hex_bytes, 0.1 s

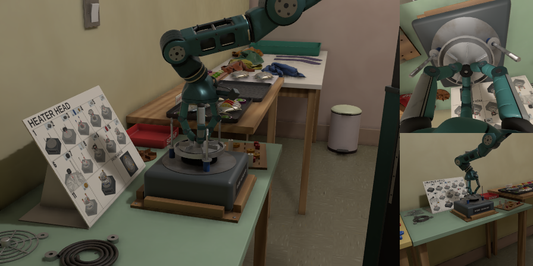R 3 360 1117, 0 100 0, -83 0 -55, 19, tips 0 -18 152, 15 9 151, -16 9 152. Base. Camera 517, 0 30 95, 100 -1 0

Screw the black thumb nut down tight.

800800800800800800F868007448878C58758CF73486C8D9800800800
